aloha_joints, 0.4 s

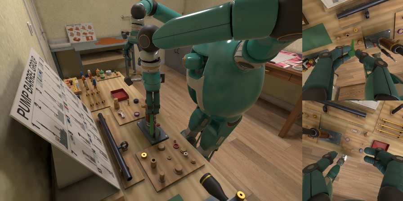R joints 116 66 -83 113 -75 75 -53, 444 -109 332, 20 15 -97, 57 -82 -1, 65, tips 0 -48 145, 12 34 135, -12 34 136. L joints 129 79 -116 107 -65 75 -52, 438 285 287, 0 0 -100, -8 -100 0, 8, tips 0 13 145, 12 -12 146, -12 -11 146. Torso joints 475. Base. Camera 542 733 617, -19 -82 -54, -97 23 -1
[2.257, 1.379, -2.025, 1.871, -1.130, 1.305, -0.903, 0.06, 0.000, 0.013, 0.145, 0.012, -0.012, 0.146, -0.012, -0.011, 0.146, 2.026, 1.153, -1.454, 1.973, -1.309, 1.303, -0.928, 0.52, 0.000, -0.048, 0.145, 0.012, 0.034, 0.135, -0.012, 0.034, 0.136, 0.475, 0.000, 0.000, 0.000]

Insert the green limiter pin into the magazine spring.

[2.372, 1.267, -1.943, 1.801, -1.000, 1.433, -0.824, 0.00, 0.000, 0.000, 0.139, 0.012, -0.001, 0.141, -0.012, -0.001, 0.142, 2.026, 1.153, -1.453, 1.973, -1.309, 1.303, -0.929, 0.38, 0.000, -0.031, 0.132, 0.012, 0.032, 0.131, -0.012, 0.033, 0.132, 0.475, 0.000, 0.000, 0.000]
